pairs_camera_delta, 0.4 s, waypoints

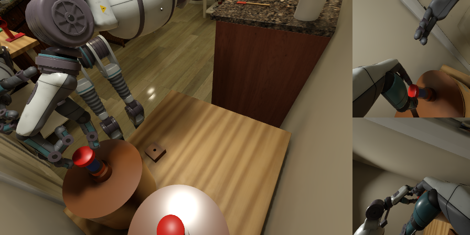R -371 -59 431, 94 -30 -17, 18 84 -52, 119, tips 21 -14 152, 30 130 154, 6 130 155. L -208 75 382, 36 78 52, 72 -58 38, 24, tips 20 -27 153, 22 -87 154, 8 -55 81. Base. Camera 628, -11 -63 -77

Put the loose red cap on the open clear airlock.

R: position x=+0 y=+0 z=+0 thumb thumb_x=+0 thumb_y=+0 thumb_z=+0 index index_x=+0 index_y=+0 index_z=+0 | L: position x=+0 y=+0 z=-1 grip=+3 thumb thumb_x=+0 thumb_y=+2 thumb_z=+0 index index_x=+0 index_y=-2 index_z=+0 middle middle_x=+0 middle_y=+0 middle_z=+0 | base forward=+0 left=+0 turn_left=+0.0
